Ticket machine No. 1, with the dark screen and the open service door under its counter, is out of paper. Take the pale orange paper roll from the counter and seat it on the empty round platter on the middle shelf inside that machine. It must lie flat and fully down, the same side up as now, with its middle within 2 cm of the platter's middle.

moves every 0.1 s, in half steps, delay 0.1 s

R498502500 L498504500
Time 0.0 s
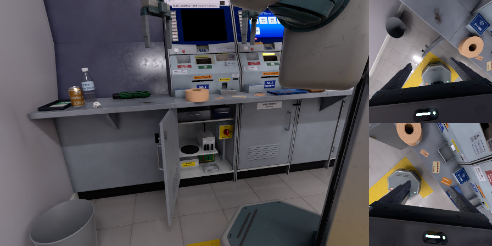C519 R586480527500600500558500582128e666438541 L472484473500600500558500582128e463432391

hold
R496502502
R494504503502498500500
R491504505
R487506506504496500500
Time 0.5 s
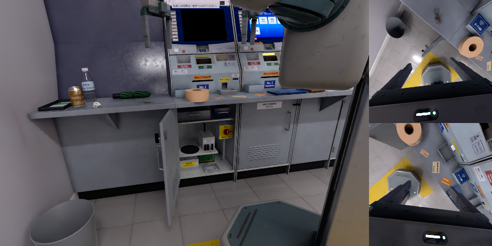C519 R586480528500600500557500582128e665437541 L472484473500600500557500582128e463432391

R483506508504494500500e485498506
R479508509504494500500e479500509
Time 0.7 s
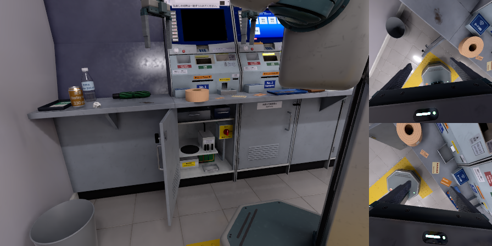C519 R585481528500600501556499583128e664437541 L472484473500600500557500582128e463432391

R475510511506492499500e475500509
R471510512506490499500e473498509
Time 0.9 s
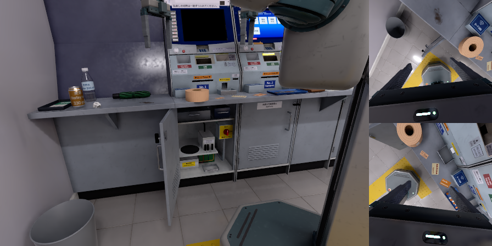C519 R583481529500600503555498584128e662437542 L472484473500600500557500582128e463432391

R467512512508490499500e469496510
R463514513508488499500e465498512
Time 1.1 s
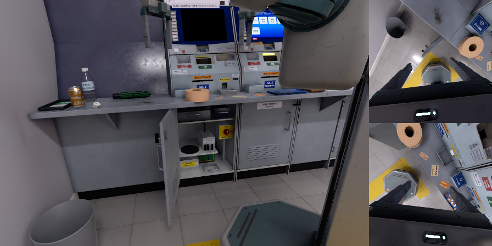C519 R581482530501600505552496585128e660437543 L472484473500600500557500582128e463432391

R457516513508486499500e462500515
R453518512506484499500e458504515
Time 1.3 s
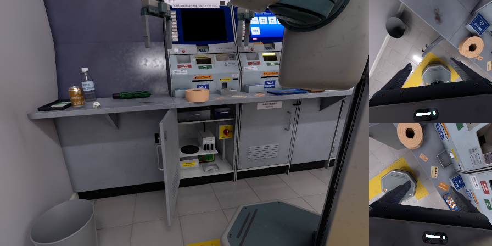C519 R578483531501600507549494587128e656436544 L472484473500600500557500582128e463432391

R449520510506484499500e454504516
R447524509508482501500e452514518
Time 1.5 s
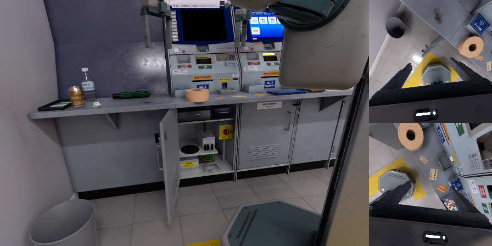C519 R575484532501600509545492589128e652437545 L472484473500600500557500582128e463432391

R444526507508482501500e450516518
R440530505506480501500e448520518
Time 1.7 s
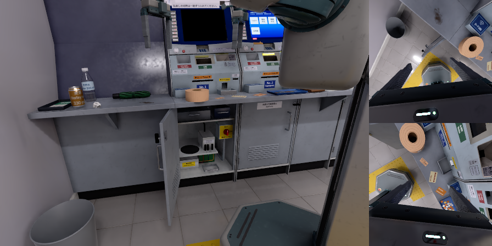C519 R570486532500599511541490591128e648438547 L472484473500600500557500582128e463432391

R436532504504480503500e444522517
R434536500504478503500e444530519
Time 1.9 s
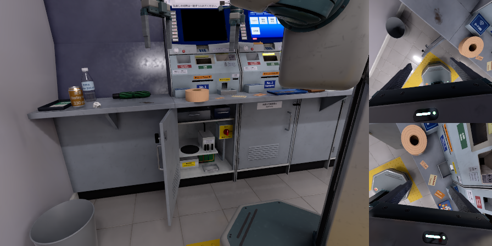C519 R565488533499599513536488593128e643440549 L472484473500600500557500582128e463432391

R433538498504478503500e444534519
R431542494502478504500e440538517
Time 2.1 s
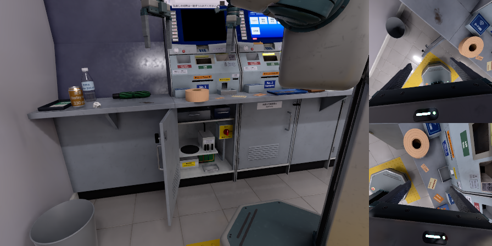C519 R560491533498599514530487595128e638442550 L472484473500600500557500582128e463432391

R430544490501478506500e446544517
R430546488501478506500e443548515
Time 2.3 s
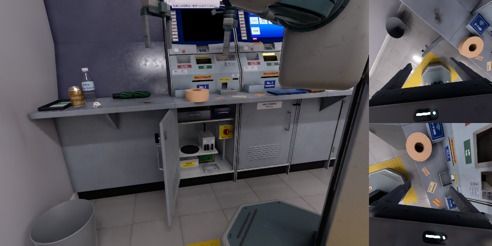C519 R554494532496599514524487596128e633446552 L472484473500600500557500582128e463432391

R432548486499480508500e445556513
R434548484499480508500e449562512
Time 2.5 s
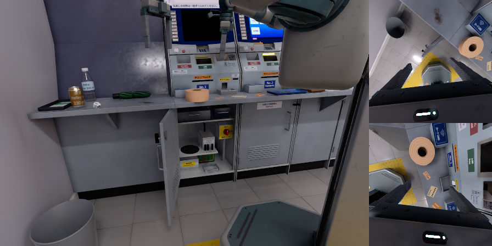C519 R549497531493599514518487598128e629450553 L472484473500600500557500582128e463432391

R437550481497482508500e453566510
R439550481497482508500e457564507
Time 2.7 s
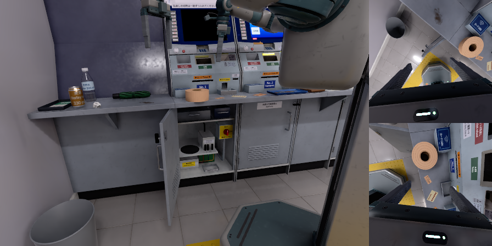C519 R543501530490599513513488598128e624455554 L472484473500600500557500582128e463432391

R443552479495484509500e460566505
R445550478495484509500e462566503
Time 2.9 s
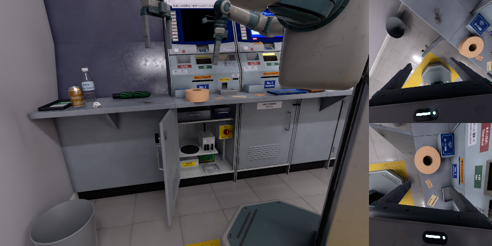C519 R539505528488599512508489599128e621461554 L472484473500600500557500582128e463432391

R449550478493486509500e466566502
R453548480493486509500e470568500 Le500498500
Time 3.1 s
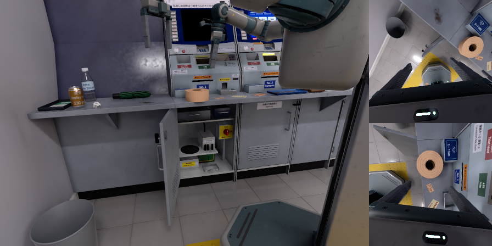C519 R534509526485598510504491600128e617466554 L472484473500600500557500582128e463432391

R457546479493488509500e475564497 L498502502
R461544481493490507500e479564496
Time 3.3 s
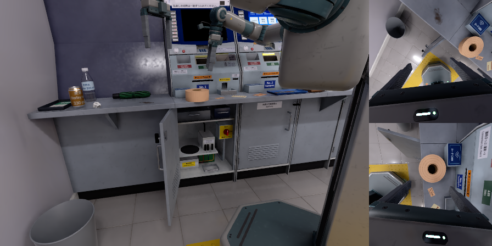C519 R530513524482598507500493600128e615472554 L472484473500600500557500582128e463432391

R466542482495492507500e479560494
R470540484495494507500e485560494
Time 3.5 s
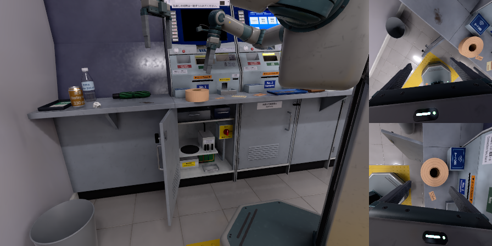C519 R527516522480598504497495600128e613477554 L472484473500600500557500582128e463432391

R472536485495496507500e487552494
R476532487495496507500e491546493
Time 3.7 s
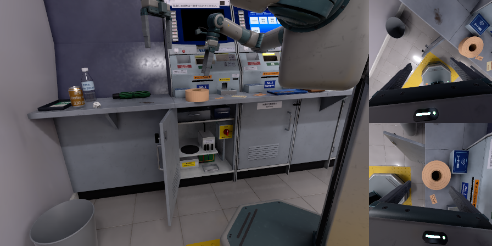C519 R525519521478598502495496600128e612482553 L472484473500600500557500582128e463432391

R479528491495496505500e491538493
R483526492497496504500e493534493
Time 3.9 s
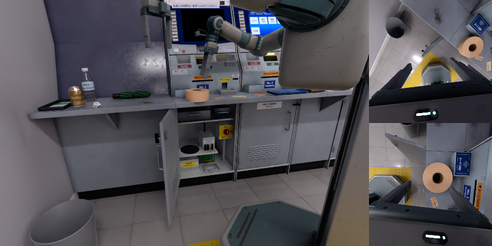C519 R523522520476597501494498600128e611485553 L472484473500600500557500582128e463432391

R487522494497498504500e497528494
R491518495e500522496
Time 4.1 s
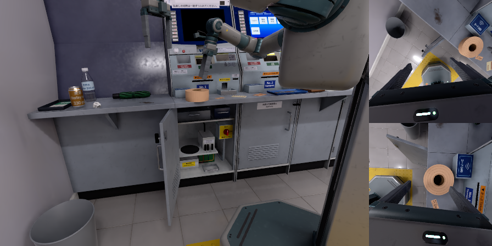C519 R522523519475597499493499600128e611488552 L472484473500600500558500582128e463432391

R494512497e498516496
R496508498
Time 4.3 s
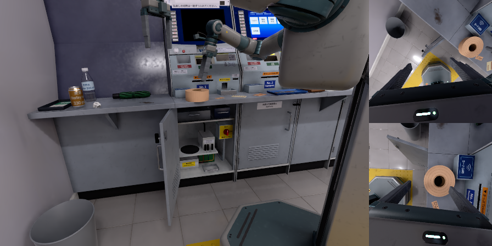C519 R521525519474597499493500600128e611490552 L472484473500600500557500582128e463432391

hold
hold
